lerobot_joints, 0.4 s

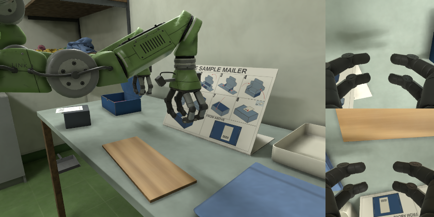R joints 0 -19 89 44 63 -151 -27, 492 -204 935, 0 0 -100, 1 100 0, 40, tips 19 -28 130, 18 28 131, -18 28 131, -18 -28 131. L joints 2 4 64 48 112 157 15, 550 206 932, 0 0 -100, 10 100 0, 30, tips 18 23 131, 18 -23 131, -18 -23 130, -18 22 130. Torso joints 695. Base. Camera 130 -697 1141, 49 83 -27, 86 -51 -2
{"right_j1.pos": 0.4, "right_j2.pos": -18.7, "right_j3.pos": 88.8, "right_j4.pos": 43.8, "right_j5.pos": 62.6, "right_j6.pos": -150.9, "right_j7.pos": -27.4, "right_grip.pos": 32, "right_thumb_x.pos": 18.7, "right_thumb_y.pos": -28.4, "right_thumb_z.pos": 130.4, "right_index_x.pos": 18.4, "right_index_y.pos": 27.8, "right_index_z.pos": 130.8, "right_middle_x.pos": -18.4, "right_middle_y.pos": 28.3, "right_middle_z.pos": 131.1, "right_ring_x.pos": -18.4, "right_ring_y.pos": -28.1, "right_ring_z.pos": 130.7, "left_j1.pos": 1.6, "left_j2.pos": 3.6, "left_j3.pos": 63.9, "left_j4.pos": 48.5, "left_j5.pos": 112.1, "left_j6.pos": 157.2, "left_j7.pos": 14.7, "left_grip.pos": 24, "left_thumb_x.pos": 18.4, "left_thumb_y.pos": 23.1, "left_thumb_z.pos": 130.7, "left_index_x.pos": 18.4, "left_index_y.pos": -22.6, "left_index_z.pos": 130.5, "left_middle_x.pos": -18.4, "left_middle_y.pos": -22.6, "left_middle_z.pos": 130.3, "left_ring_x.pos": -18.4, "left_ring_y.pos": 22.5, "left_ring_z.pos": 130.3, "t1.pos": 694.5, "forward.pos": 0.0, "left.pos": 0.0, "turn_left.pos": 0.0}

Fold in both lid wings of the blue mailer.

{"right_j1.pos": 0.2, "right_j2.pos": -18.7, "right_j3.pos": 88.8, "right_j4.pos": 43.8, "right_j5.pos": 62.5, "right_j6.pos": -151.0, "right_j7.pos": -27.3, "right_grip.pos": 32, "right_thumb_x.pos": 18.7, "right_thumb_y.pos": -28.3, "right_thumb_z.pos": 130.4, "right_index_x.pos": 18.4, "right_index_y.pos": 27.5, "right_index_z.pos": 130.9, "right_middle_x.pos": -18.4, "right_middle_y.pos": 28.4, "right_middle_z.pos": 131.0, "right_ring_x.pos": -18.4, "right_ring_y.pos": -28.2, "right_ring_z.pos": 130.6, "left_j1.pos": 1.7, "left_j2.pos": 3.6, "left_j3.pos": 63.9, "left_j4.pos": 48.5, "left_j5.pos": 112.2, "left_j6.pos": 157.2, "left_j7.pos": 14.7, "left_grip.pos": 24, "left_thumb_x.pos": 18.4, "left_thumb_y.pos": 23.4, "left_thumb_z.pos": 130.8, "left_index_x.pos": 18.4, "left_index_y.pos": -22.6, "left_index_z.pos": 130.6, "left_middle_x.pos": -18.4, "left_middle_y.pos": -22.9, "left_middle_z.pos": 130.4, "left_ring_x.pos": -18.4, "left_ring_y.pos": 22.7, "left_ring_z.pos": 130.4, "t1.pos": 694.5, "forward.pos": 2.4, "left.pos": 77.4, "turn_left.pos": 1.2}
